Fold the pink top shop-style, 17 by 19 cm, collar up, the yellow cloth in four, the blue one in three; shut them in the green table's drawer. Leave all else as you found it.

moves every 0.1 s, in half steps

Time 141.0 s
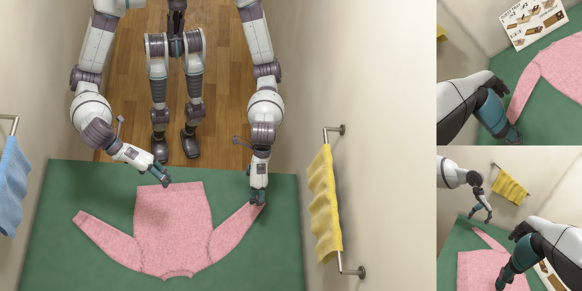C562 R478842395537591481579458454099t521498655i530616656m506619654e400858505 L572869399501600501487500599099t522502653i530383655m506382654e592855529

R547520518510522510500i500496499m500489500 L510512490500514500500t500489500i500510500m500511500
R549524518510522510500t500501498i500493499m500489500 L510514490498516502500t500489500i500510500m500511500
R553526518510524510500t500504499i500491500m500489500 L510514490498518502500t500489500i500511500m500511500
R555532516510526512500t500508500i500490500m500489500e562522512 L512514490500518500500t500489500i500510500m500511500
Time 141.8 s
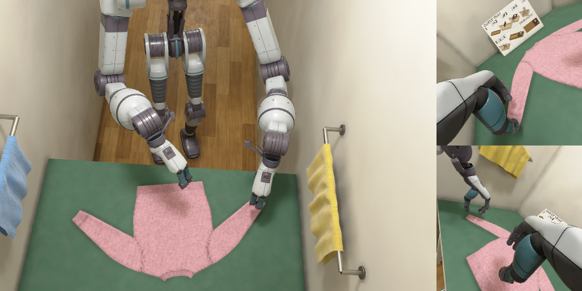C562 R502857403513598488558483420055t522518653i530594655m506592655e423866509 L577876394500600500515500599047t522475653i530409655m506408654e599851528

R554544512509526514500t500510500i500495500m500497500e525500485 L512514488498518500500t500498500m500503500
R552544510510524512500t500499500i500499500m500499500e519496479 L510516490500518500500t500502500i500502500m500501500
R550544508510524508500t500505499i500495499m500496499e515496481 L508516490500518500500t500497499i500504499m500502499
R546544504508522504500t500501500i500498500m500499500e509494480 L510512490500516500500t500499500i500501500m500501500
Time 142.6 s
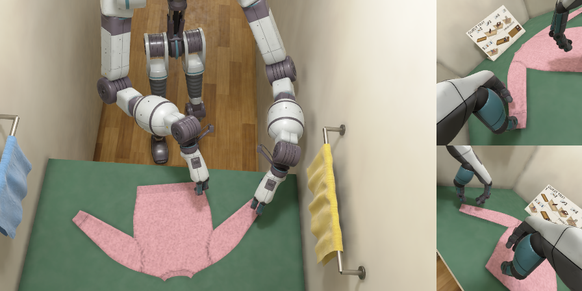C562 R520877405501600498531498405033t522532652i529583654m506586654e430864501 L581882390501600500539500592038t522471653i530413655m506412654e605846524

R532542497504514500500e507492480 L506510492500512500500
R526540497504512500500m500502501e501490476 L506510494500510500500
R516522497502508500500e499492484 Lm501500500
L500504500500502500500
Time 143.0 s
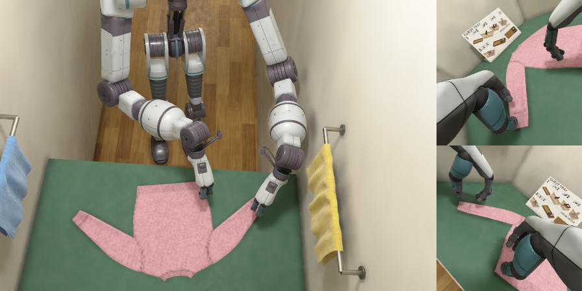C562 R525883404500600500524500403040t522528653i530588655m506588655e431862497 L583883389500600500544500590040t522472653i530412655m506412654e605844522

hold
hold
hold
hold
R500514500 L496514502
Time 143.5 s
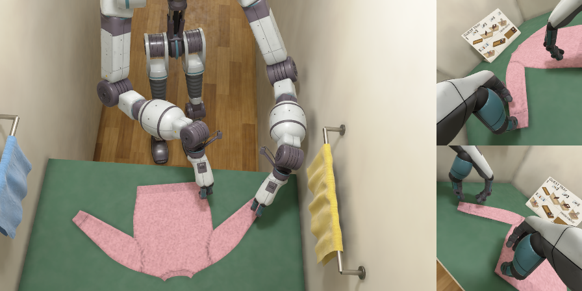C562 R525883404500600500524500403040t522528653i530588655m506588655e431862497 L583883389500600500544500590040t522472653i530412655m506412654e605844522

R498528502 L490528504
R498532502 L490532504
R500524500 L496522500
R500518498 L502518498
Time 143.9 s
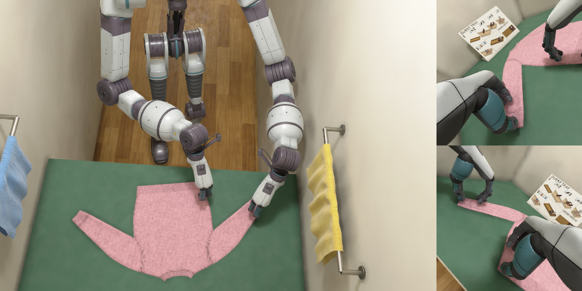C562 R524889405500600500524500403040t522528653i530588655m506588655e430863499 L581889390500600500544500590040t522472653i530412655m506412654e604846523

R500516500 L502518500
R500512500 L500512500
R500508500 L500506500
R500506500 L500504500
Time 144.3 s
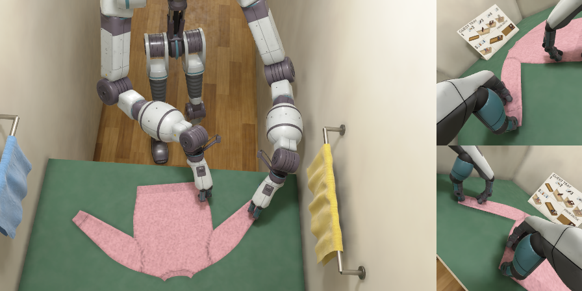C562 R524891404500600500524500403040t522528653i530588655m506588655e430863500 L581891390500600500544500590040t522472653i530412655m506412654e603846523

hold
hold
R500504500 L500504500
R500506500 L500506500
hold
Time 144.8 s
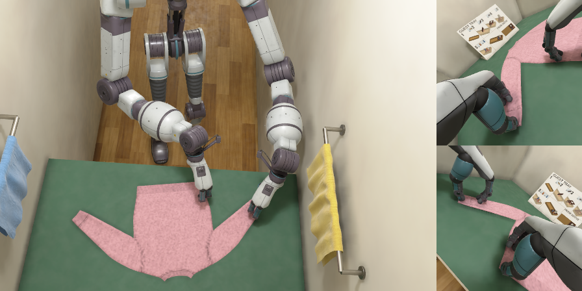C562 R524892405500600500524500403040t521528653i530588655m506588655e430863500 L581892390501600500544500590040t521472653i530412655m506412654e603846523

hold
R500506498t500504500i500497500m500496500 L500506498t500498500i500504500m500503500
R502506496t500506500i500495500m500494500 L498506496t500496500i500505500m500505500
R502506494 L498506496i500506500
Rt500501500i500495500m500494500 L498506494t500495500i500506500m500505500
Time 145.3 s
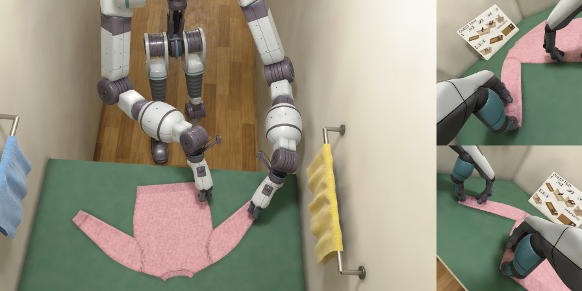C562 R525892404500600500524500403035t521529654i530584655m506584655e430863500 L581892389500600500544500590035t521471653i529415655m506416654e603846523

R500506492i500495500m500494500 L498506494t500495500i500506500m500505500
R500506492i500495500m500494499 L498506494t500495500i500507499
R502506492i500495500m500494499 Lt500494500i500507499m500505500
R502506492i500495500m500494499 L500506494t500497499i500507499m500505500
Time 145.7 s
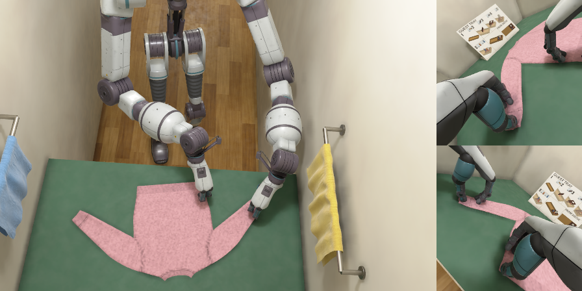C562 R525892403500600501524501403031t520526654i529577655m506577654e431863499 L580892389501600500544500590026t521469654i529422654m506422654e602846522

R500506492i500495500m500495500 L498506492t501499499i500505500m500505500
R500506490i500495500m500496500 Li500504500m500505500
R500506490i500495500m500496500 L498504494i500504500m500505500
R500506492i500494500m500495500 L498504494i500505500m500505500
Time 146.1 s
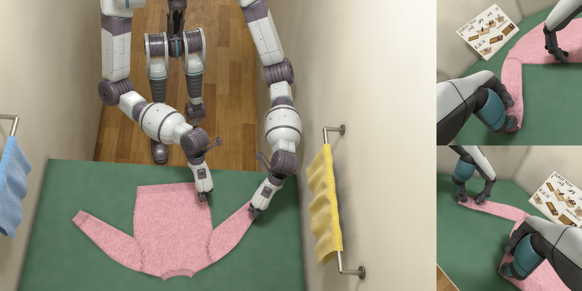C562 R525892402500600501524501403028t521524654i529572655m506572654e431863498 L580892388501600500544500590021t521469653i529427654m506427655e602846521

R500506492i500494500m500496500 L498504494m500505500
R500506492i500494500m500495500 L498504494i500505500m500505500
Ri500494499m500495500 Li500505500m500505500
Ri500493499m500495500 Li500505500m500505500
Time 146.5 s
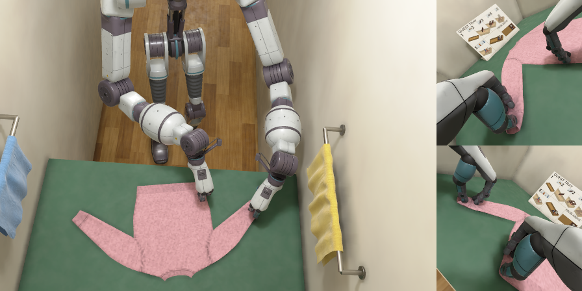C562 R525892402500600501524501403022t521524654i529565655m506567654e432863498 L580892387501600500544500590015t522469653i529432655m506433655e601846520

Rm500495500 Li500506500m500505500
Rm500495500 Li500506499m500505499
Rt502519497i500494498m500497498 Lt500488498i500507497m500503498
Rt502529494i499489495m500494496 Lt501478496i500512495m500505497
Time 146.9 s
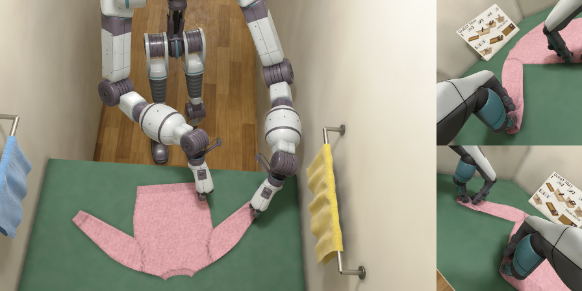C562 R525892401500600500524500403008t521531653i529558653m506562654e432863498 L580892387501600500544500590003t522463652i530441653m506439653e601846520

Rt503535491i499485493m501493496 L500504500t502472492i499514493m500507496
Ri499488494m501493497 Li499513494
Lt503479493i499515494m501506498
Rt503519493m500495498 Lt503479493
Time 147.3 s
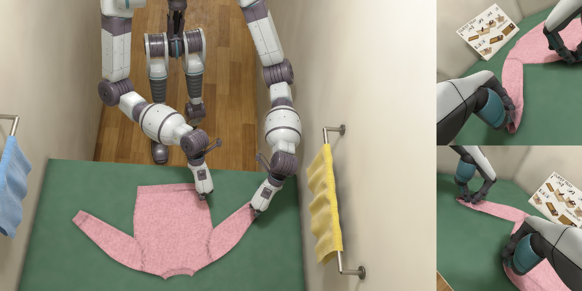C562 R525892401500600500524500403000t521544651i532555652m507557652e431863498 L580892387501600500544500590000t521458652i529441653m506443652e601846520

Rt503519493i497489495m500495498 Lt503478493i500516493
Lt503476492
Rt503520493
hold
L500502500
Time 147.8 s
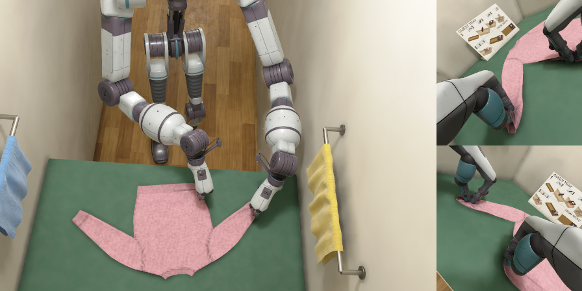C562 R525892401500600500524500403000t520544651i526557653m506556652e431863498 L580892387500600500544500590000t520458652i526441653m507443653e601846520

R498498500502500496500 L494490500
R496492502502502492500 L488474500
R496488502502502490500 L484462499
R496490502502502490500 L484462501
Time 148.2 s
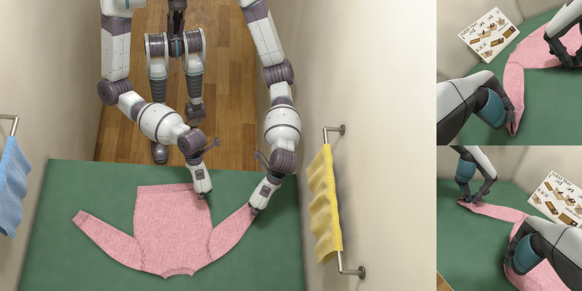C562 R525891401506600501523500403000t519545651i526557653m506555651e430863499 L577886387500600500544500590000t520458652i526441653m507443653e602846520

R494490502502502490500 L482462501
R492492502502502488500 L480460499
R492492502503502486500 L476458497
R490492502503502486500 L472458497500498502500
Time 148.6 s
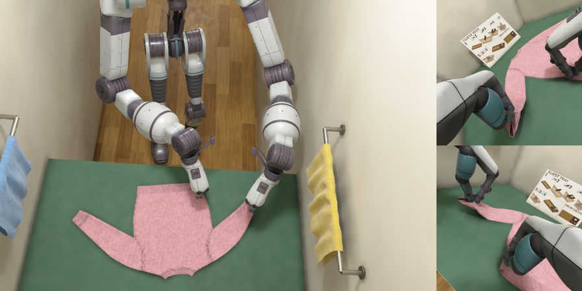C562 R524889402514599503522500402000t519544651i526557653m506555651e428864501 L573878386501600499544500590000t520458652i526441654m507443653e602844518

R488490500503502486500 L470454499
R488490500503502486500 L468452499502498500500
R488494502505502486500i502491494m500501499 L466450497
R486494501505502484500 L464448497500498500500
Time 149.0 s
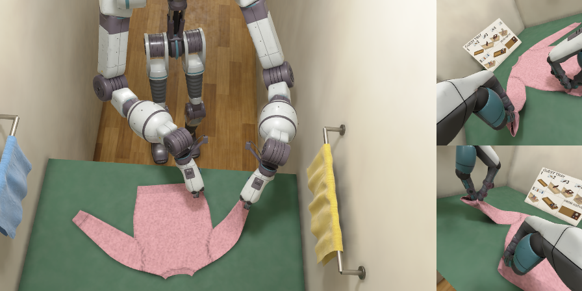C562 R522886402525597505520500402000t519546651i527558653m506556651e425864504 L565866386500600500542500591000t520458652i526441654m507443653e600843514

R486492499503504482500m500501499 L460448496500498500500
R486492501503504482500t503512496i503493497m500501500 L456448496
R486494501503502482500t502504499i503497499m500503501e475502515 L454446494500498500500
R486494499503502482500t501496501i502502501m500505502 L452446494500496500500
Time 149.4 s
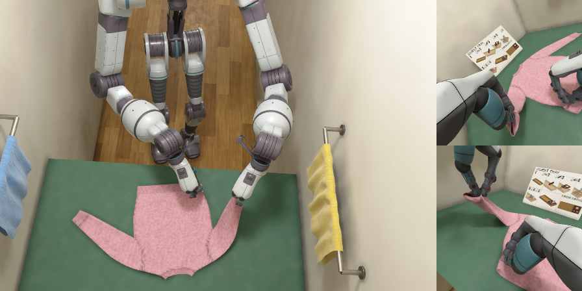C562 R519884402538592506518500402000t521547651i530561653m506560652e421865508 L556854385500600500541500591000t520458652i526441654m507443653e598842509

R484496499503502482500t500493501i500504501m500504502 L450452496502496500500
R484494501503502480500i500503501 L448448494500496500500
R484496501505502480500t500495501i500504501m500502501 L448450494500496500500
R486498501505502482500t500500501i500502501 L444452496500496500500
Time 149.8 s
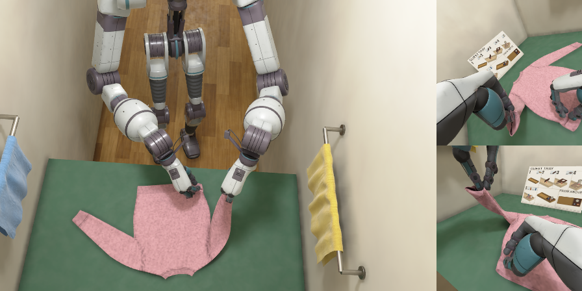C562 R517883402551586508516500401003t520540652i530565654m506563654e416865512 L544843383500600500538500593000t520458652i526441654m507443653e593840502

R486500499503502484500 L444458496500494500500
R486502499503502484500t501502501 L446466494
R486504499503502484500t501503501i500499500 L448472494500496500500
R486504499501502484500t501504501 L446478494500496500500
